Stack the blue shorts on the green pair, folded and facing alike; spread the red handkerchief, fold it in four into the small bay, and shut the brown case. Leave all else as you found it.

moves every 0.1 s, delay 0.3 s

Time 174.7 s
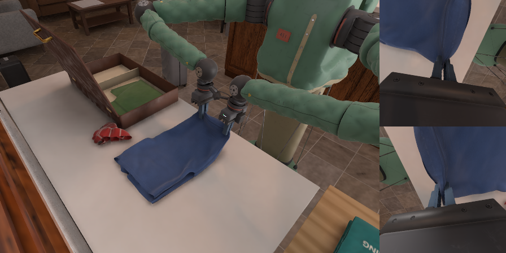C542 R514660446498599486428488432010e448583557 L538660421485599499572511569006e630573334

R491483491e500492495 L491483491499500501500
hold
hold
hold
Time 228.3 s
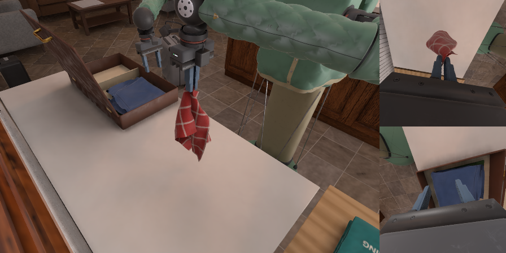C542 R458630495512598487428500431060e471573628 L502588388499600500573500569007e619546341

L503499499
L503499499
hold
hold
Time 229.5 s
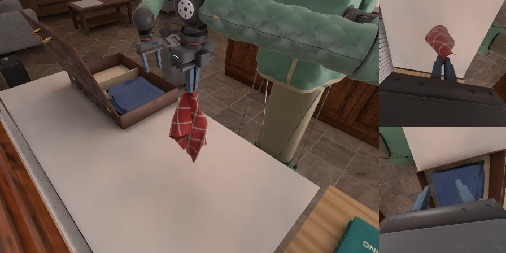C542 R458630495512598487428500431060e471573628 L502588388499600500572500569007e619546340

hold
hold
hold
hold
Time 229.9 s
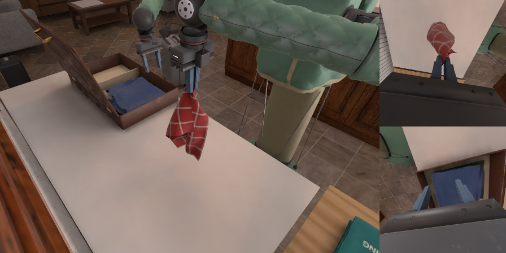C542 R458630495512598487428500431060e471573628 L502588388499600500572500569007e619546340

hold
hold
hold
hold
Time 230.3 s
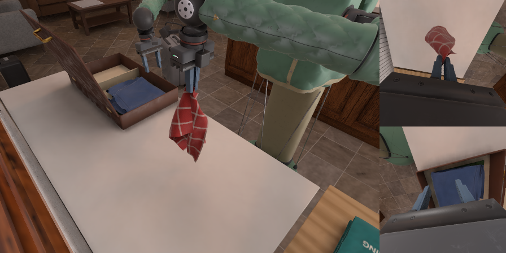C542 R458630495512598487428500431060e471573628 L502588388499600500572500569007e619546340

hold
hold
hold
hold
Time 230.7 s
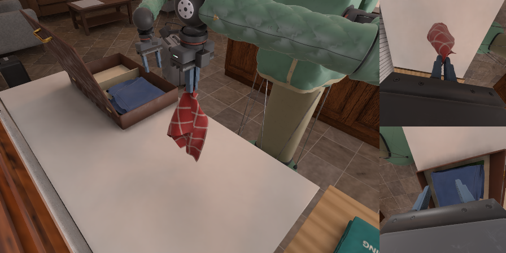C542 R458630495512598487428500431060e471573628 L502588388499600500572500569007e619546340

hold
hold
hold
hold
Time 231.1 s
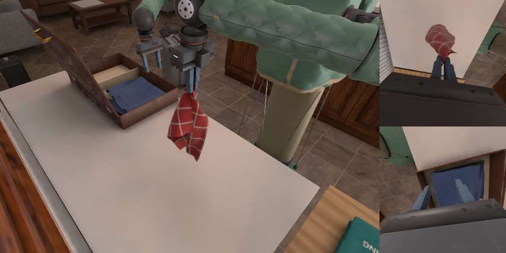C542 R458630495512598487428500431060e471573628 L502588388499600500572500569007e619546340

hold
hold
hold
hold
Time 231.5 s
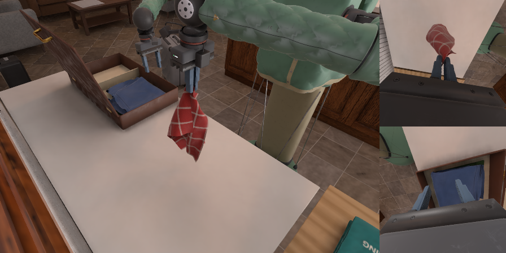C542 R458630495512598487428500431060e471573628 L502588388499600500572500569007e619546340

hold
hold
hold
hold
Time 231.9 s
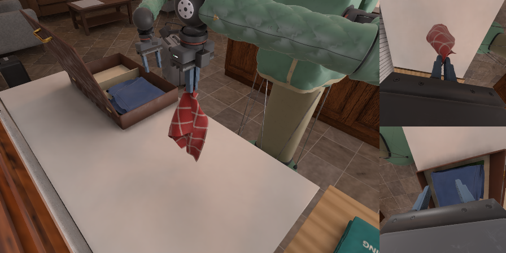C542 R458630495512598487428500431060e471573628 L502588388499600500572500569007e619546340

hold
hold
R507498487496500496500 L502495500500505500500
R513498475492500493500 L503491500500510500500
R515498469490500491500 L504489499500513500500
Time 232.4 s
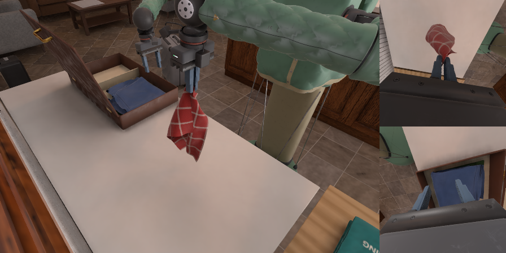C542 R458630495512598487428500431060e471573628 L502588388499600500572500569007e619546340

R515498469490500491497 L504489499500513500500
R514498470490500491497 L504489500500512500500
R514499470490500491500 L504489500500512500500
R514499471490500491500 L504489500500512500500
